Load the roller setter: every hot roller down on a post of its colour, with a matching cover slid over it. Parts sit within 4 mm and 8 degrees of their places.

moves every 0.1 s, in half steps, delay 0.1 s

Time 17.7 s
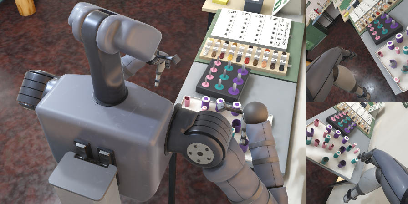C546 R577735439500600500537500593096t515488623i521606624m504606625r487607622l472604602e576719343 L505728505500600500463500407096t515512623i521394624m504394625r487393622l472396602e430722461

hold
B500500502
B500500507
B500500515
B500500524
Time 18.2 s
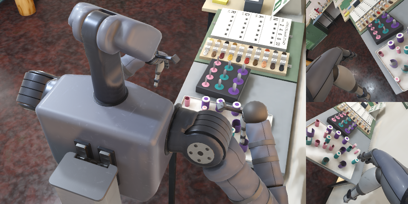C546 R576735441500600500535500594096t515488623i521606624m504606625r487607622l472604602e576719345 L502728505500600500465500406096t515512623i521394624m504394625r487393622l472396602e428722460

L497500500 B500500531
R498500503 B500500538
L497500500 B500500544
B500500551
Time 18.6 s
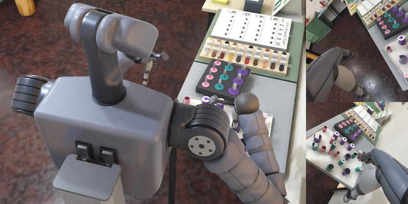C546 R568735453500600500525500597096t515488623i521606624m504606625r487607622l472604602e579719357 L487728508500600500476500403096t515512623i521394624m504394625r487393622l472396602e419722455

L497500500 B500500556
B500500562
R497498500 B500500567
B500500572
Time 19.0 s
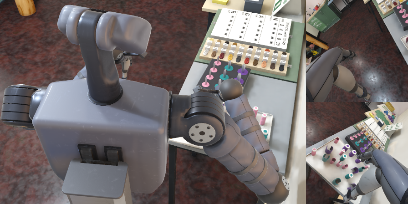C546 R551735469500600500507500600096t515488623i521606624m504606625r487607622l472604602e580719378 L462728509500600500494500400096t515512623i521394624m504394625r487393622l472396602e404722444

B500500575
B500500578
B500500581
L498500499 B500500583
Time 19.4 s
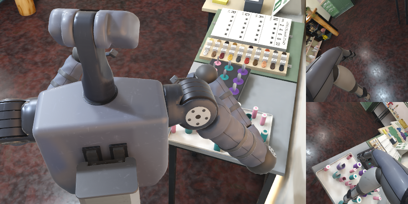C546 R527735486500600500483500599096t515488623i521606624m504606625r487607622l472604602e576720403 L431728504500600500517500401096t515512623i521394624m504394625r487393622l472396602e389722427

B500500584
B500500584
B500500584
B500500584
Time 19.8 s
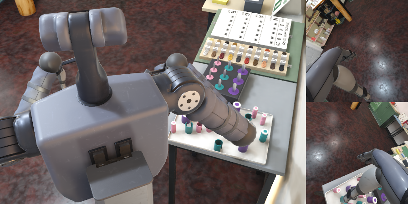C546 R496735497500600500459500591096t515488623i521606624m504606625r487607622l472604602e565720429 L399728490500600500541500409096t515512623i521394624m504394625r487393622l472396602e378722406

B500500582
B500500580
B500500576
B500500573
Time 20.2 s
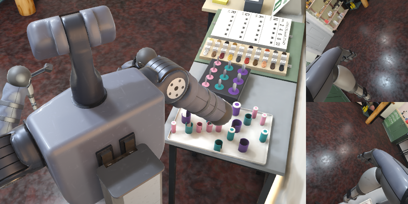C546 R470735500500600500441500580096t515488623i521606624m504606625r487607622l472604602e553720446 L376728472500600500560500420096t515512623i521394624m504394625r487393622l472396602e374722388

B500500568
B500500564
B500500558
L502498501 B500500552
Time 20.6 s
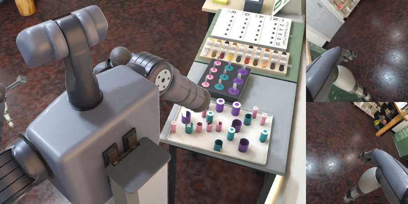C546 R442735496500600500424500565096t515488623i521606624m504606625r487607622l472604602e532720464 L356728449500600500576500435096t515512623i521394624m504394625r487393622l472396602e373722364

B500500546
L502500501 B500500539
R503500500 B500500532
L502500501 B500500525
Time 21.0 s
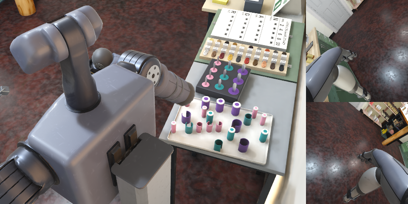C546 R428735493500600500418500557096t515488623i521606624m504606625r487607622l472604602e522720470 L348728436500600500583500444096t515512623i521394624m504394625r487393622l472396602e374722355

R502500501 B500500518
R502500501 L503500502 B500500510
hold
B504500495
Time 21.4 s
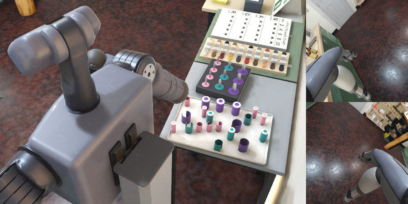C546 R423735491500600500415500553096t515488623i521606624m504606625r487607622l472604602e517719473 L346728431500600500585500448096t515512623i521394624m504394625r487393622l472396602e376722350

R502500501 L500498500 B509500488
B514500480
L495502504 B519500473
B525499467
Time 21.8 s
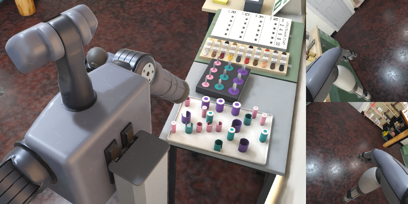C546 R424735495500600500417500556096t515488623i521606624m504606625r487607622l472604602e517719473 L345728438500600500583500444096t515512623i521394624m504394625r487393622l472396602e372722354

R500502503 L499502504 B530499461
B534499456
B538498450
B542498443
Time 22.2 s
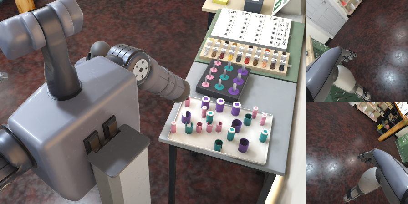C546 R429735507500600500425500566096t515488623i521606624m504606625r487607622l472604602e518719474 L343728460500600500576500435096t515512623i521394624m504394625r487393622l472396602e361722372

R502500501 L500500503 B546497439
B550497435
B553497431
B556496428
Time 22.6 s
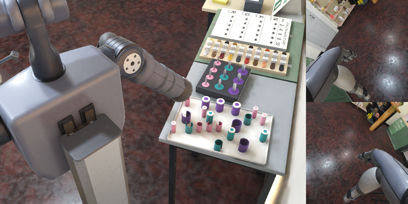C546 R439735524500600500438500579096t515488623i521606624m504606625r487607622l472604602e521719475 L345728495500600500562500421096t515512623i521394624m504394625r487393622l472396602e347722404

B559496423
L503500502 B561495421
L503500502 B562495419
B563495418
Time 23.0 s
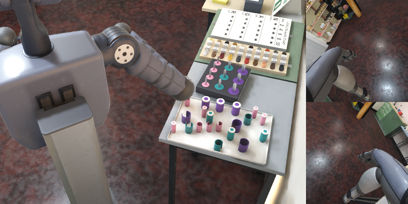C546 R455735543500600500459500591096t515488623i521606624m504606625r487607622l472604602e523719476 L357728537500600500541500409096t515512623i521394624m504394625r487393622l472396602e337722447

B564495418
B564494416
B564494416
B564495418
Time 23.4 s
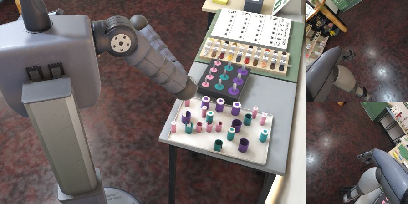C546 R480735560500600500486500599096t515488623i521606624m504606625r487607622l472604602e526719476 L385728582500600500514500401096t515512623i521394624m504394625r487393622l472396602e341722508

B563495420
B562495419
B560495422
B558495426
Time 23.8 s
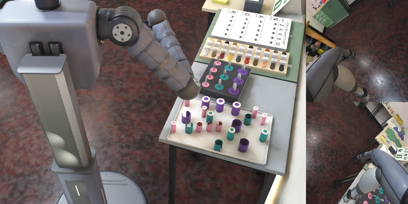C546 R504735569500600500511500599096t515488623i521606624m504606625r487607622l472604602e529719476 L417728614500600500489500401096t515512623i521394624m504394625r487393622l472396602e357722552

B555495429
B552496433
B549496438
B545496443
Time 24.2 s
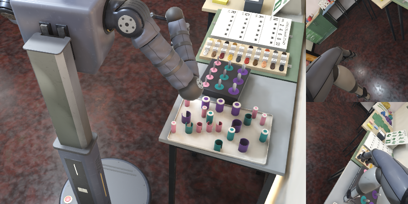C546 R527735572500600500532500595096t515488623i521606624m504606625r487607622l472604602e531719475 L451728633500600500469500405096t515512623i521394624m504394625r487393622l472396602e379722585

B541497448
B537497455
L497498498 B533498461
R498500499 B528498468
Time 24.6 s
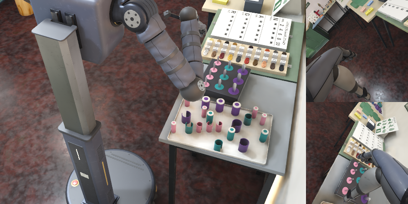C546 R544735570500600500546500589096t515488623i521606624m504606625r487607622l472604602e532719474 L478728642500600500454500411096t515512623i521394624m504394625r487393622l472396602e399722606

B523498475
B518499481
L497498498 B513499488
R497498500 L496498499 B507499493
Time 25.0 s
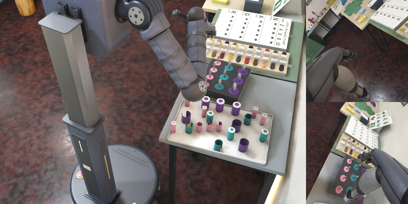C546 R551735569500600500552500586096t515488623i521606624m504606625r487607622l472604602e533719474 L490728646500600500448500414096t515512623i521394624m504394625r487393622l472396602e408722614

B502499496
B500499495
R497498498 B500499489
B500499481
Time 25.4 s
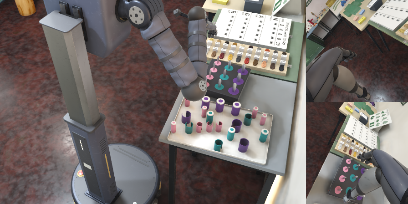C546 R551735568500600500553500585096t515488623i521606624m504606625r487607622l472604602e533719474 L492728646500600500447500415096t515512623i521394624m504394625r487393622l472396602e411722617

B500499475
R503500500 B500499470
L501500498 B500499465
R500500497 L500500497 B500499459
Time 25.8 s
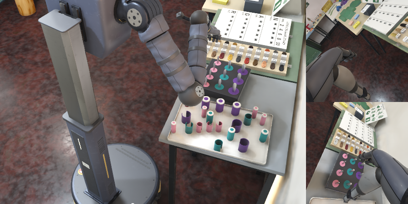C546 R555735560500600500559500581096t515488623i521606624m504606625r487607622l472604602e530719469 L501728642500600500441500419096t515512623i521394624m504394625r487393622l472396602e416722618

B500499454
R500500497 B499499449
B499499444
L501498498 B500499439
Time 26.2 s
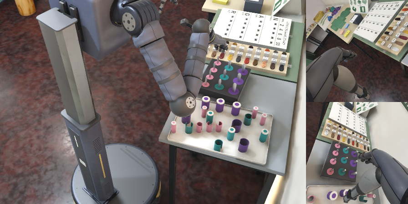C546 R559735539500600500571500570096t515488623i521606624m504606625r487607622l472604602e519719452 L520728629500600500429500430096t515512623i521394624m504394625r487393622l472396602e434722619

B500499435
L501500498 B499499432
B499499428
B499499424
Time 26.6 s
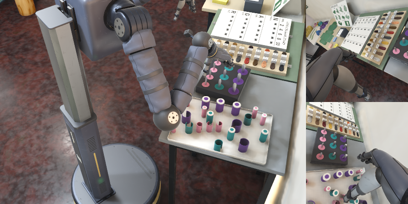C546 R560735517500600500583500556096t515488623i521606624m504606625r487607622l472604602e508719440 L537728612500600500417500443096t515512623i521394624m504394625r487393622l472396602e448722618

B499499421
B499499419
R498500499 B499499417
B499499416
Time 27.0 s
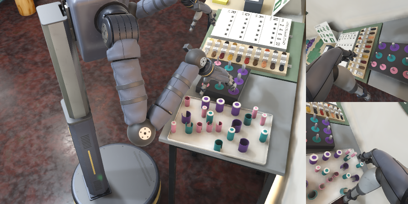C546 R554735483500600500595500532096t515488623i521606624m504606625r487607622l472604602e480719422 L557728581500600500405500468096t515512623i521394624m504394625r487393622l472396602e476722610

B499499415
B499499414
B499498414
B499498414
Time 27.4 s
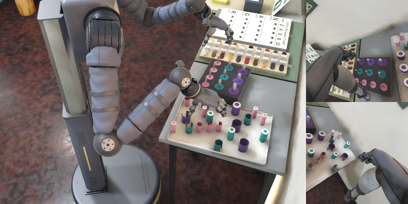C546 R542735457500600500599500510096t515488623i521606624m504606625r487607622l472604602e460719415 L567728552500600500401500490096t515512623i521394624m504394625r487393622l472396602e492722600

B498498416
B498498417
B498498418
B498498420
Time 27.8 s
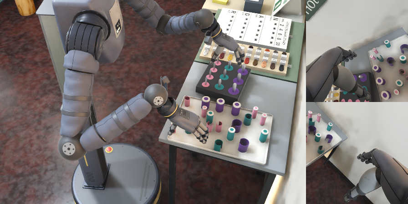C546 R520735430500600500598500482096t515488623i521606624m504606625r487607622l472604602e425719413 L570728513500600500402500518096t515512623i521394624m504394625r487393622l472396602e513722578

B498498423
B498498426
B498498430
B499497434
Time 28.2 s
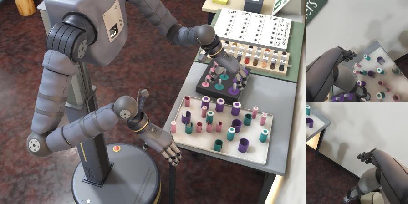C546 R499735414500600500593500463096t515488623i521606624m504606625r487607622l472604602e406719416 L566728486500600500407500537096t515512623i521394624m504394625r487393622l472396602e522722564

B499497438
B499497443
L502500501 B499497448
R502498501 B499497453
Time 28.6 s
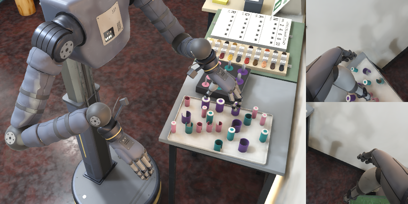C546 R476735404500600500583500445096t515488623i521606624m504606625r487607622l472604602e383719425 L556728461500600500417500555096t515512623i521394624m504394625r487393622l472396602e529722543

B499497459
L500500503 B499497464
B500497469
R502500501 B500497476
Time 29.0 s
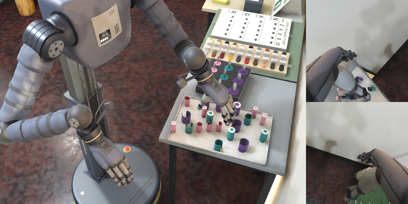C546 R464735400500600500577500437096t515488623i521606624m504606625r487607622l472604602e374719430 L549728449500600500422500563096t515512623i521394624m504394625r487393622l472396602e530722535

L502500501 B500497482
L503500502 B500497489
R502500501 B500497494
hold
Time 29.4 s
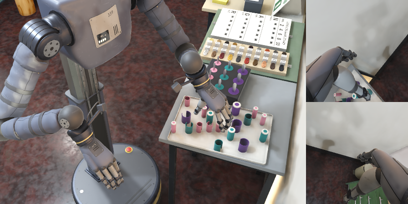C546 R458735399500600500574500433096t515488623i521606624m504606625r487607622l472604602e369719434 L545728444500600500426500567096t515512623i521394624m504394625r487393622l472396602e530722529

hold
hold
B500500500
hold
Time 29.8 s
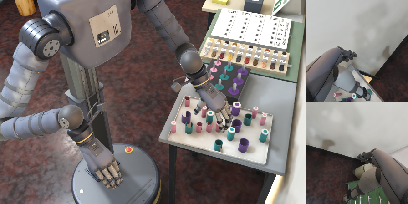C546 R458735399500600500574500433096t515488623i521606624m504606625r487607622l472604602e369719434 L545728444500600500426500567096t515512623i521394624m504394625r487393622l472396602e530722529

Li501500500m501500500r500516501l500505502
Li502500500r500543492l502529507
Li502500500m502500500r502561465l506557491
Lr503546448l507557463
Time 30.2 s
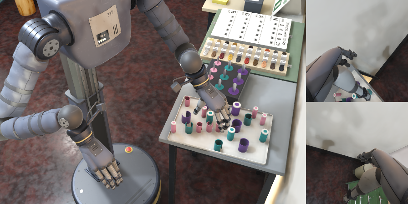C546 R458735399500600500574500433096t515488623i521606624m504606625r487607622l472604602e369719434 L545728444500600500426500567096t515512623i523395624m505394625r488440610l474430608e530722529

Ll504531455
Ll500507469
Ll500500490
L502500501t500498501i500504501m500502500r500500496l501499495
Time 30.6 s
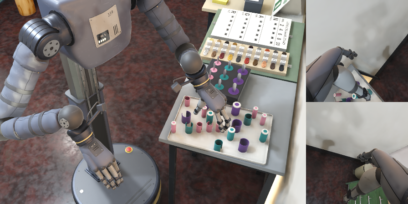C546 R458735399500600500574500433096t515488623i521606624m504606625r487607622l472604602e369719434 L545728444500600500426500567096t515512623i523394624m506394625r490460570l478462562e530722529

L510514510500494500500t500489501i500514501m500511500l501499497e509500517
L520534523500488500500t500489501i500514501m500512500e509506535
L534556541500484500500t500487500i501511500m500512500
L545570553500480500500t500488500i501511500m500512500
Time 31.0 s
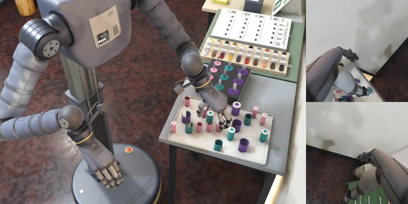C546 R458735399500600500574500433096t515488623i521606624m504606625r487607622l472604602e369719434 L548733447500600500422500563080t515502624i523409626m506405625r490460567l479461559e532722533

L552578560500478500500t500487500i500511500m500512500
L552582560500478500500t500493500i500504500m500511500
L553582559500478500500t500495500i500504500m500505500
L552582558500478500500t500496500m500503500
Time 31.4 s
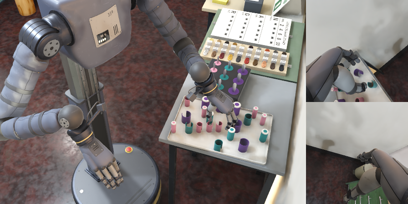C546 R458735399500600500574500433096t515488623i521606624m504606625r487607622l472604602e369719434 L559750460499600500413499549055t515489624i524419626m506419625r490460567l479461559e529726547

L550582559500478497500t500493500i500504500m500503500r500499499
L550582559500478497500t500499500i500501500m500501500e489504547
L552580560500478500500t499500500
L552580558500478500500t500501500
